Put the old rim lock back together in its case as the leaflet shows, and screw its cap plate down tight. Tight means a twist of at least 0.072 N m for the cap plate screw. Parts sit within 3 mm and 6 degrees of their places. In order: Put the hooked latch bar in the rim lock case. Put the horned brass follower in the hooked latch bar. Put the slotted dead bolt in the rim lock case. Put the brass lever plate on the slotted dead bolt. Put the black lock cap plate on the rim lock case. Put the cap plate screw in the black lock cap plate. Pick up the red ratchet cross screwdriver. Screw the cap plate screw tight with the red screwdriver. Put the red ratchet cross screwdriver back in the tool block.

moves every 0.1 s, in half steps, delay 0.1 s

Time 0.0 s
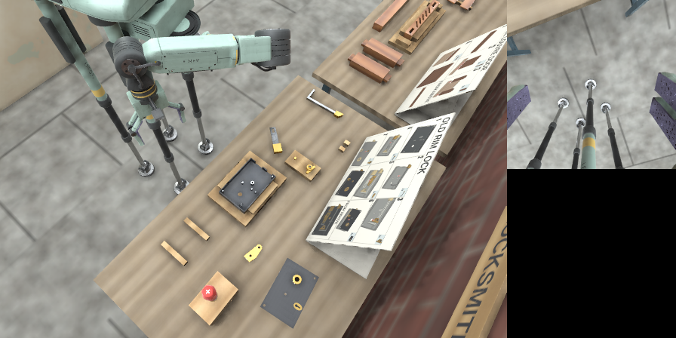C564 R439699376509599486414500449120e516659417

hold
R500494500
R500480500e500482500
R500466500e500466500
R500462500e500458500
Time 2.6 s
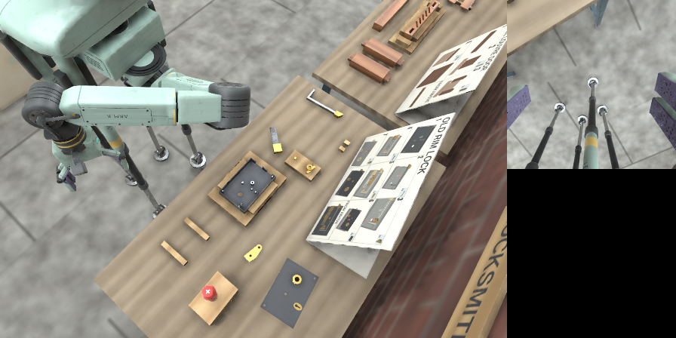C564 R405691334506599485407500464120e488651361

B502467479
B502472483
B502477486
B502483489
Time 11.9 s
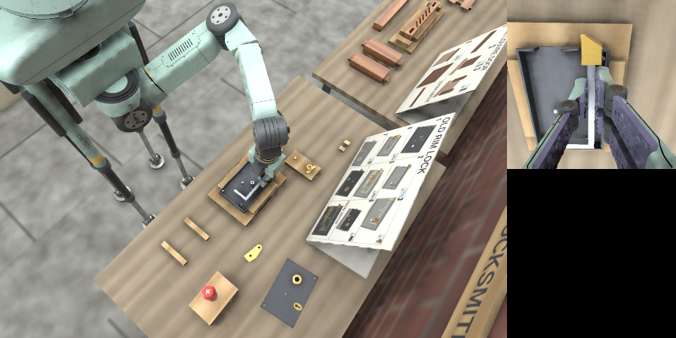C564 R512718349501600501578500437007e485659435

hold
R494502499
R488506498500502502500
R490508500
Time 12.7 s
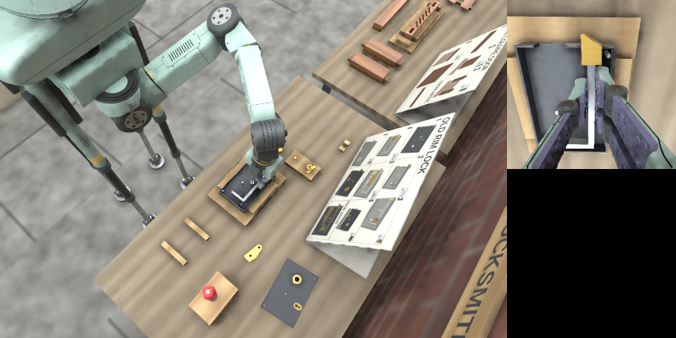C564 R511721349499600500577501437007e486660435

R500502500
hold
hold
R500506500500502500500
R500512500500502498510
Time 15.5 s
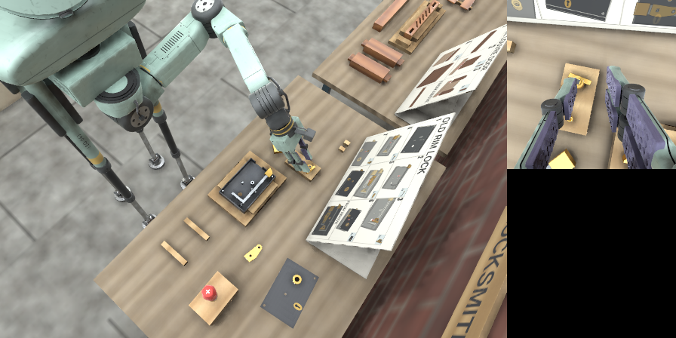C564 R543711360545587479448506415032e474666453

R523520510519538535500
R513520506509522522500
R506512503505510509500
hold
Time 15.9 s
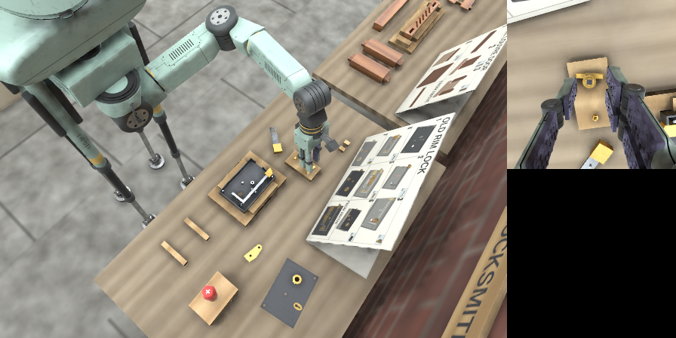C564 R548715362515598483425500434032e484668443

R500500500500500500500
hold
R500502502
R500508502
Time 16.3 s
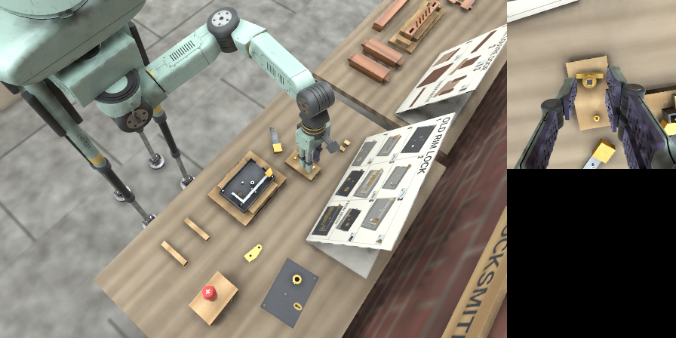C564 R548716362513598484424499435032e484668443

R502518502
R502528502500498498500
R502534502
R500526502
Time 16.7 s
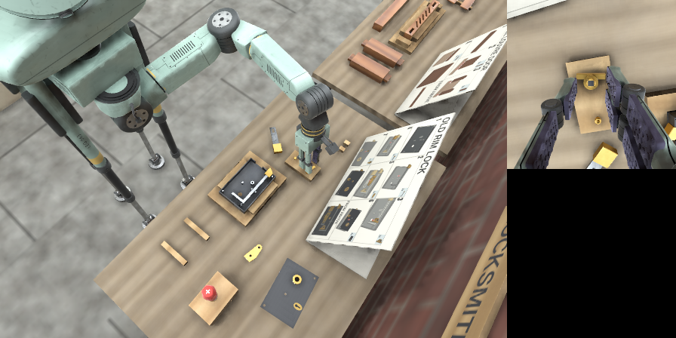C564 R548719363514598484424500435032e484670443

R500516502
R500508500
hold
hold
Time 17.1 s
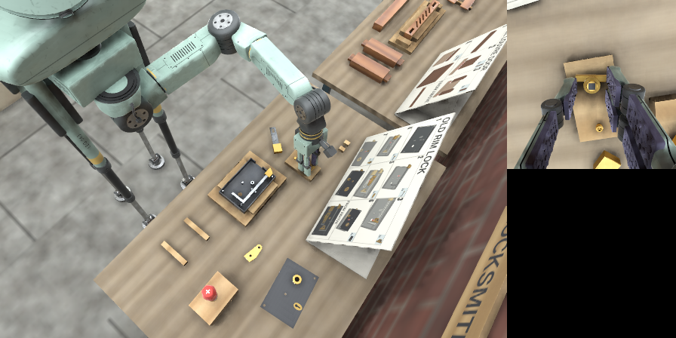C564 R548724363514598484424500435032e484672444

R500498500500500500468
hold
hold
hold
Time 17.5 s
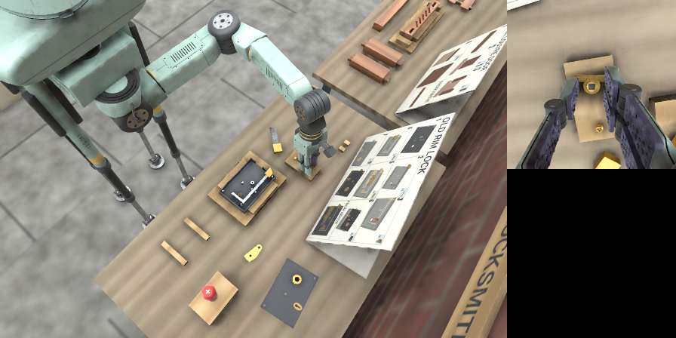C564 R548723363514598484424500435024e484671444

hold
hold
hold
hold
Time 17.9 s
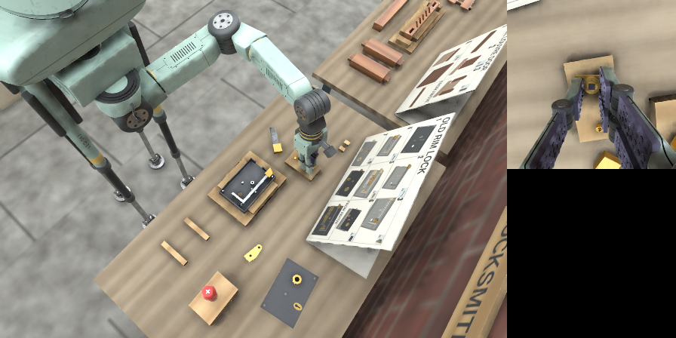C564 R548723363514598484424500435016e484671444

hold
hold
R500488500
R498476500
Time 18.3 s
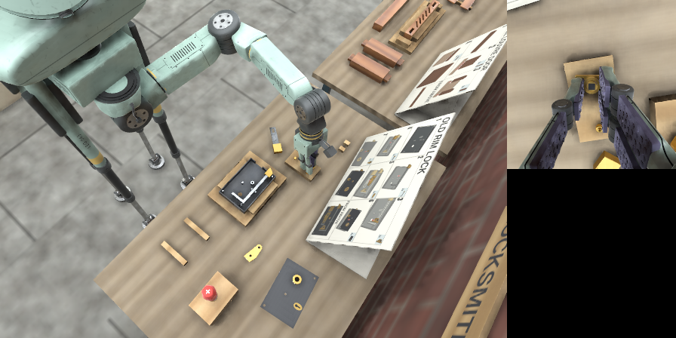C564 R548723363514598484424500435016e484671444

R489462494502508500500
R473456490504520503500
R441454475506544503500
R409458462506568503500
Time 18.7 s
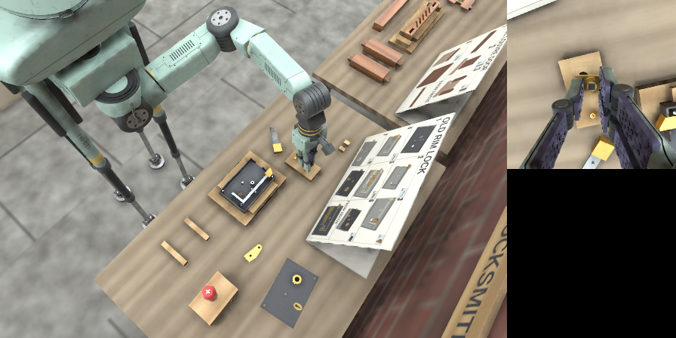C564 R544715361512598484418501443016e484668443

R388470454506584503500
R378482451503592505500
R374496448501596504500
R374504448497596504500
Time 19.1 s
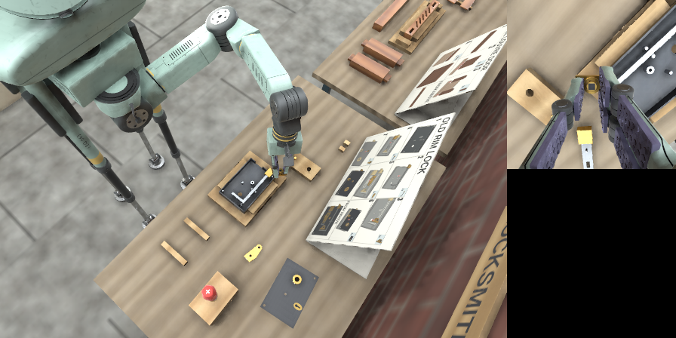C564 R521709351501599484400501501016e484667442

R386516452495586505500
R401524459493576505500
R434530472495552505500
R464528484497528504500
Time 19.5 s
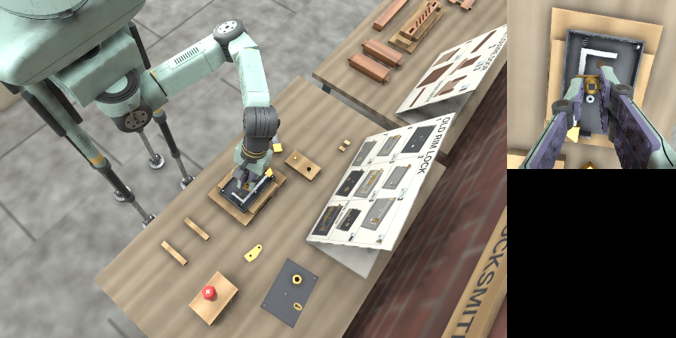C564 R499713342489598484417500556016e488674439

R487518494498510502500
R496506499
hold
hold
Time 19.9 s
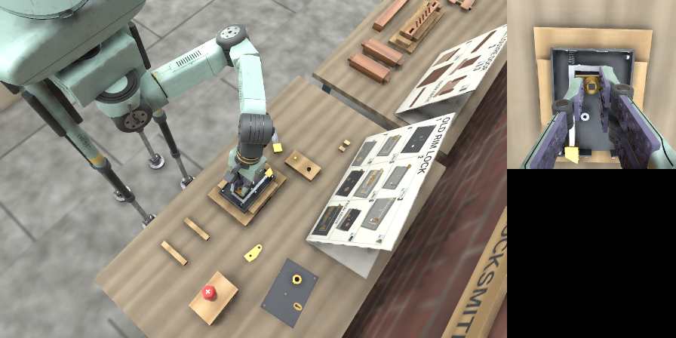C564 R496716341487598483422500562016e490678438

R500504500
R498508500502498500500
R498512500
R500516498
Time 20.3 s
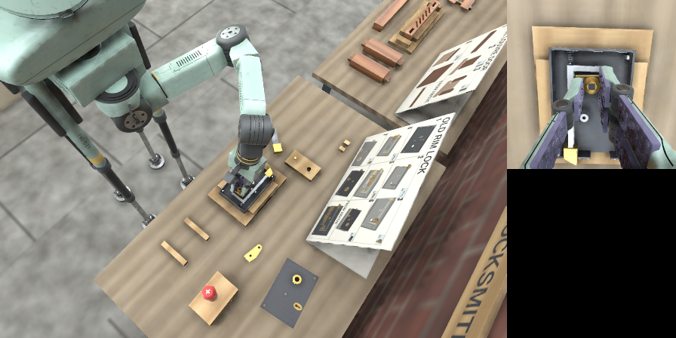C564 R495717341487598484421499561016e490678438

R500518498
R500516500
R500514500
R500512500
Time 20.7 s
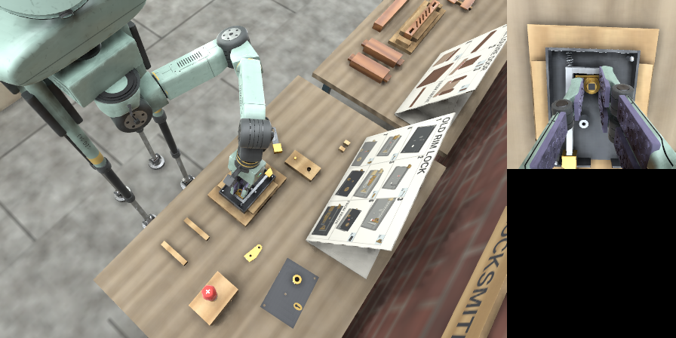C564 R496721341487598484421499561016e490679438

R500508500
hold
hold
R500500500500500500510
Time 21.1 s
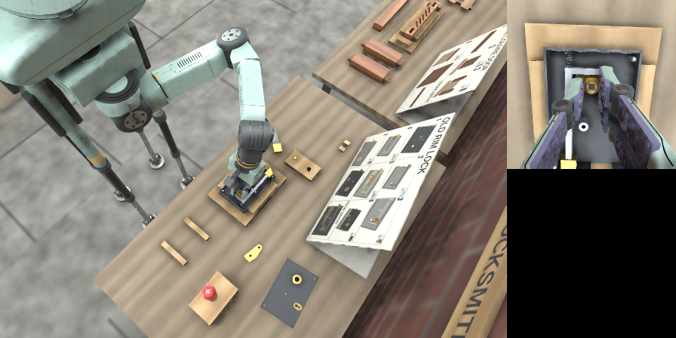C564 R496722341487598484421500561016e490680438

R500500500500500500506
hold
hold
hold
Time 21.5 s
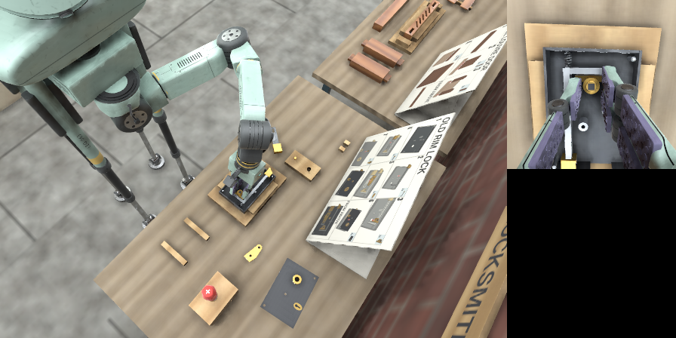C564 R495722341487598484421500561022e490680438

hold
R500482500
R502464502498498498522
R509452509492492487500
R517452519486486472500
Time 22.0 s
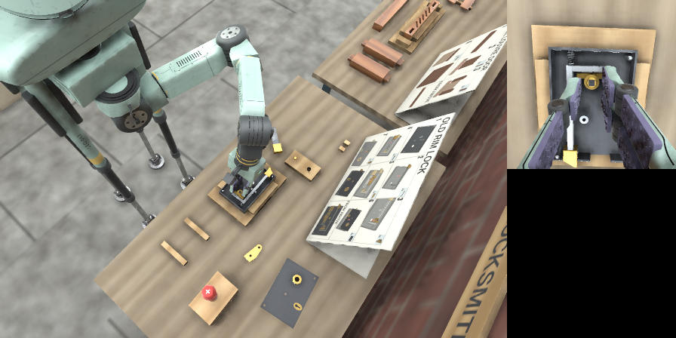C564 R496717341489598483420502560024e490678438

R529456537477476452500
R541462553471464437500e418504601
R552470571473456435500
R562478584480450444500
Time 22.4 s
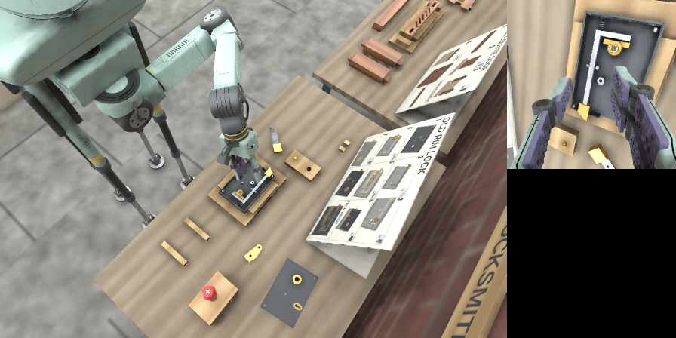C564 R503708350530590469418541540044e478676453

R568492597491446468500
R569506604500444498500
R562522596511450536500
R551534587516456565500
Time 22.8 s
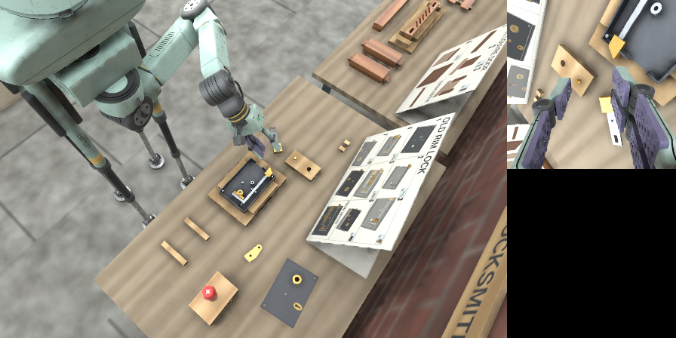C564 R517707371553583483416554505044e462677466

R536546566515466577500
R525552548513474575500
R516548531510482552500
R506536513506492525500
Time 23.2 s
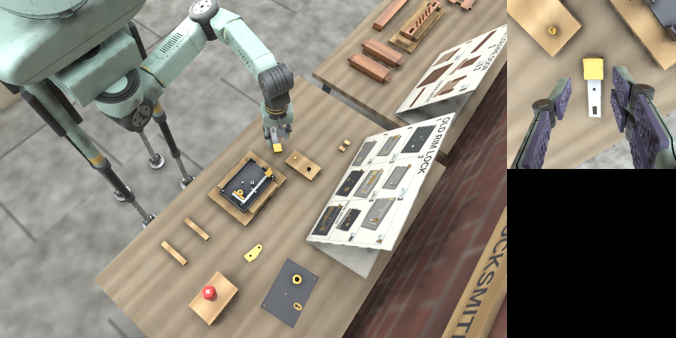C564 R524717384506600498401506486044e470673460

R499520504
R498508500500500502500
hold
hold
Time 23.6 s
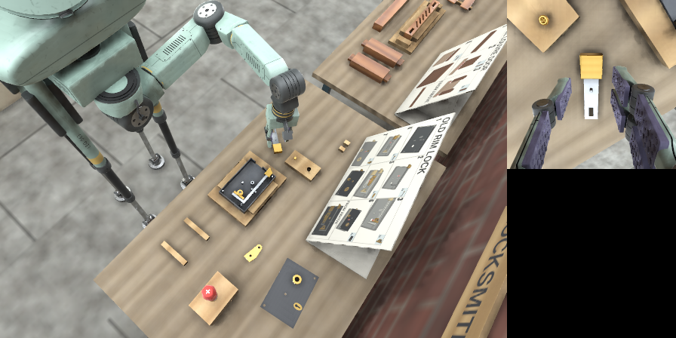C564 R524721385500600500401500484044e473675458

R500508500
R502518500
R502528500500500498500
R500532500
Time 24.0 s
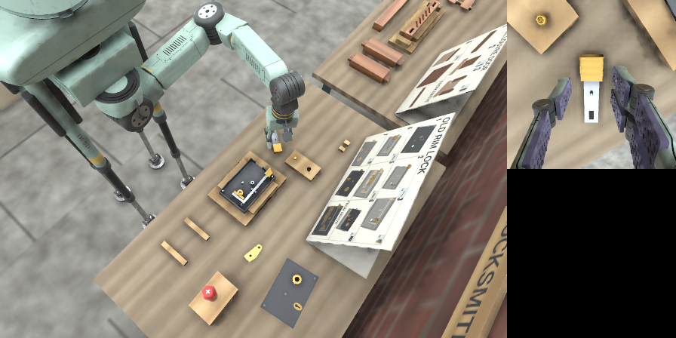C564 R524723385500600500401500484044e473676458

R498528500
R500516500
R500508500
hold
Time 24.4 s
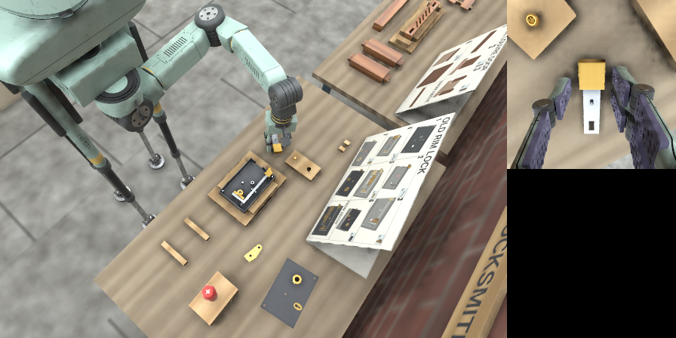C564 R524728385501600500401501484044e473678459

R500500500
R500500500500500500460
R500500500500500500460
R500500500500500500460
R500500500500500500461
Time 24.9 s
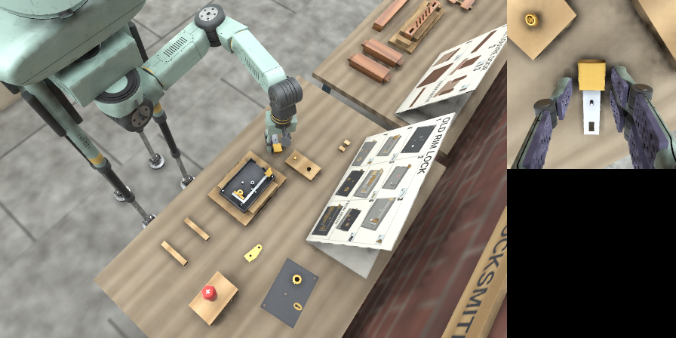C564 R524729385501600500401501484039e473678459

hold
hold
hold
hold
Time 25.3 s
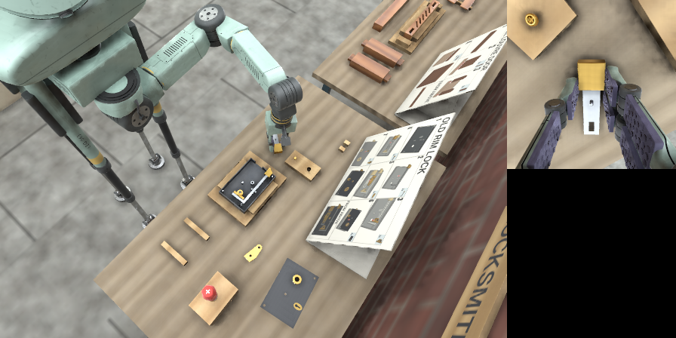C564 R524729385501600500401501484026e473678459

hold
hold
R500490500
R498478500500498500500
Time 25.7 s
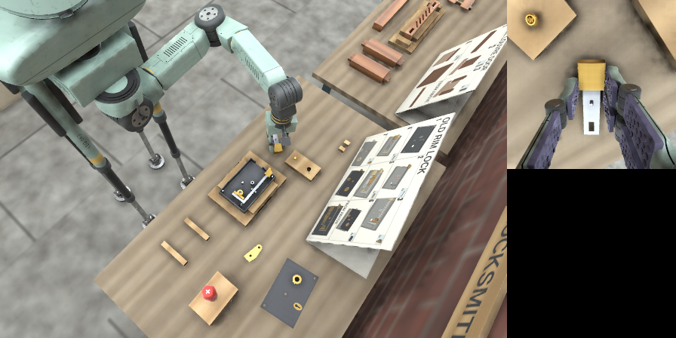C564 R524729385501600500401501484026e473678459

R495468493500486500500e503486494
R492464487500468500500e506480489
R485466478500442500500
R477470468500420500500
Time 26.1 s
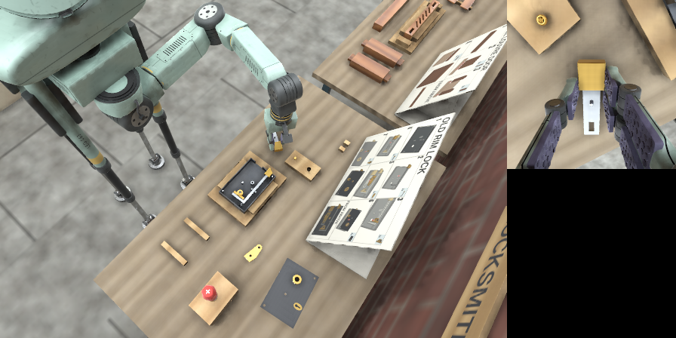C564 R523723384501600500404501473026e473675458

R473476464500410502500
R473482464500408502500
R473488464500406500500
R471490463500404500500
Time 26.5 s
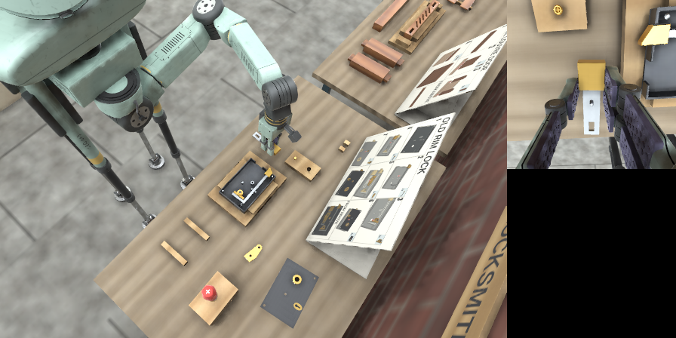C564 R518718376500600500438500422026e473666454

R471494463500404500500e509484483
R473496464498404500500e513494484
R474498462498404500500e519504483
R472498461500404500500e515492480
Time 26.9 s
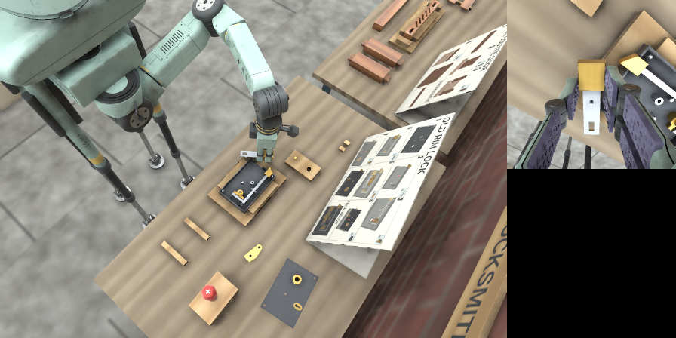C564 R512716368500600500503500400026e475661450

R473500466500408502500e517502480
R477502468500416502500e515500480
R482506475500438500500e513500484
R488506484500462500500e509504491
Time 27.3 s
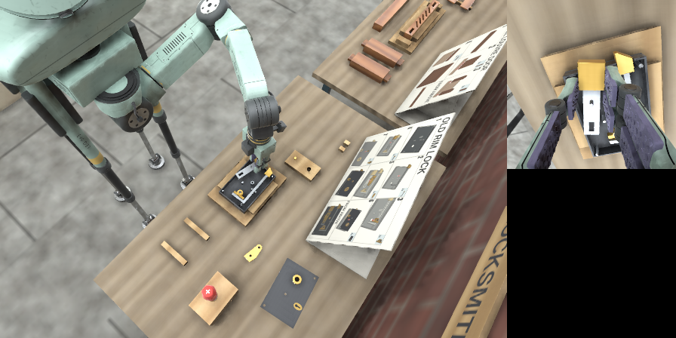C564 R507717361500600500564501423026e478661446

R495504493500480500500e509512497
hold
hold
hold
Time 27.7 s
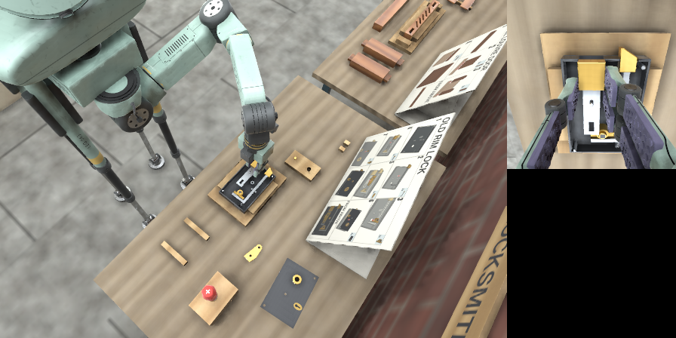C564 R505718359500600501577501436026e480662445

R500502502
R502506502500500498500
R502506502
R500506502
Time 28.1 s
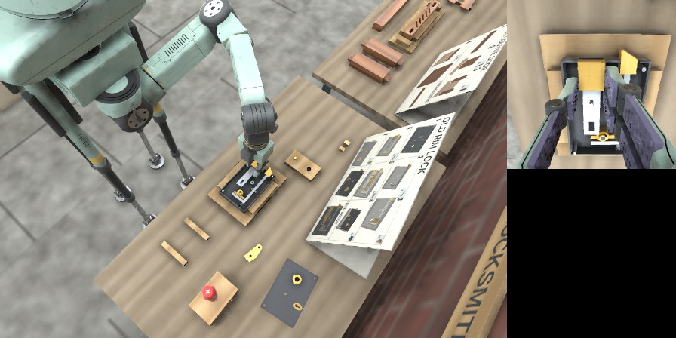C564 R506719359500600501577500436026e480662445

R500508500
R500510500
R500508500
hold
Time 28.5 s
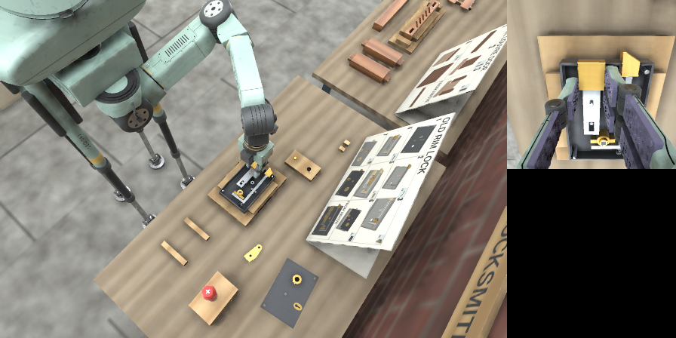C564 R505720359500600501577500436026e480663445

hold
hold
R498504498
R498510498502500502500
R500512498
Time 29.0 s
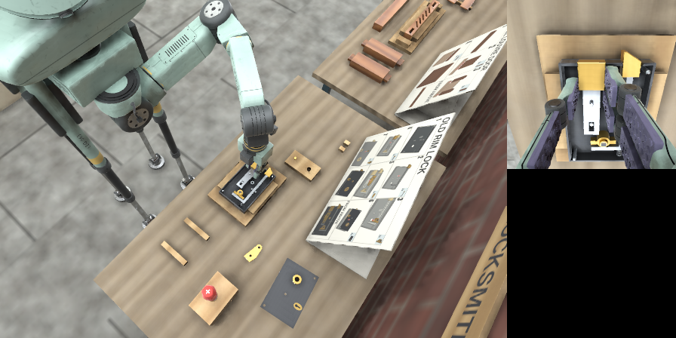C564 R505721359500600501577500436026e480663445

R500510500500500500510
R500504500500500500505
hold
R500500500500500500500
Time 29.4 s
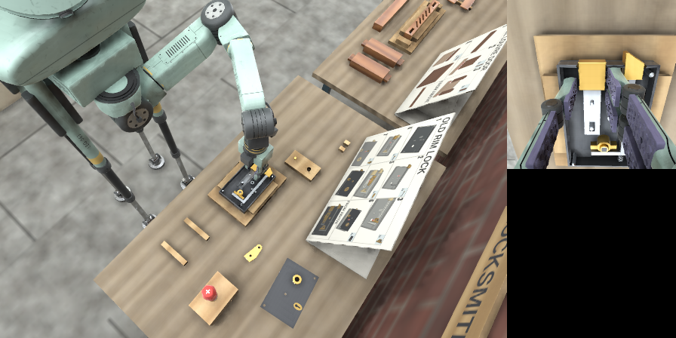C564 R505723359499600502577501436031e481663445

hold
hold
R500474500
R501450496499500496503
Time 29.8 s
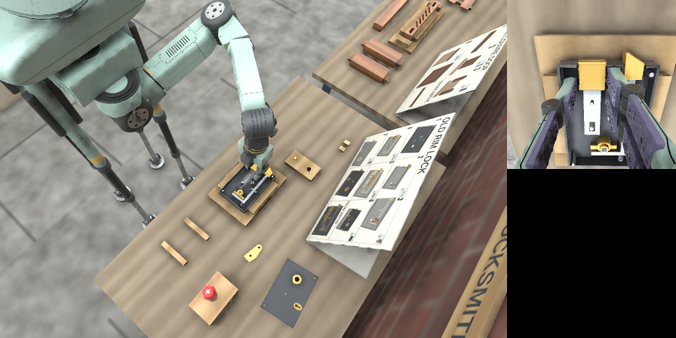C564 R505723359500600501577501436031e481663445

R503444480491498478500e485478506
R504456460480498457500e492508515
R510466437467498438500e493520521
R512474419456496429500e494516515
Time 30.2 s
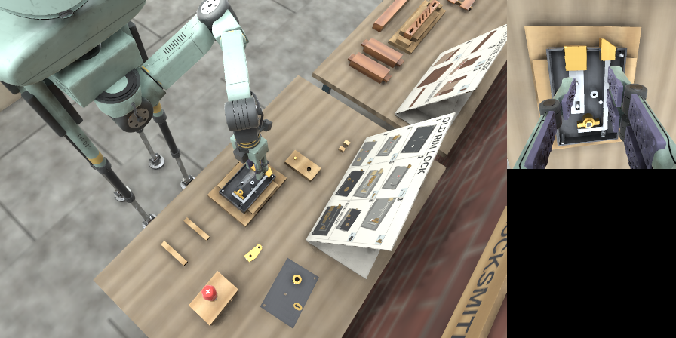C564 R506712353521597492575479438034e478661446

R510480396453498438500e509508491
R507488378456500459500
R507500372469502489500
R505512373485502516500
